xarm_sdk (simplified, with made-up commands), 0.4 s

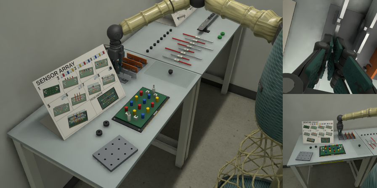R 887 -333 61, 1 1 -100, -41 -91 -1, 5. Camera 549 1049 1058, 11 -76 -64, -99 -15 1
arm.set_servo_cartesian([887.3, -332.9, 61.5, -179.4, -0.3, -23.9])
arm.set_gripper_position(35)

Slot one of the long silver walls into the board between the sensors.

arm.set_servo_cartesian([874.8, -326.5, 121.6, -179.4, -0.1, -34.7])
arm.set_gripper_position(1)
